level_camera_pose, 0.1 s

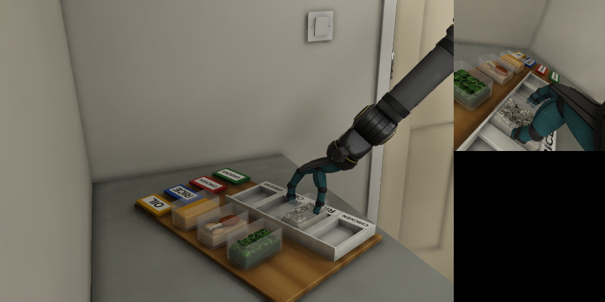R 143 399 759, -24 94 -23, -64 2 76, 52, tips 13 8 105, 17 72 105, 3 73 105. Base. Camera 467, -2 34 94, 100 5 0
R536600440476594477436502576052t500500500i500500500m500500500 B500500500

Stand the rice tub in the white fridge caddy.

R536600439474594478436500576055t500498500i500502500m500502500
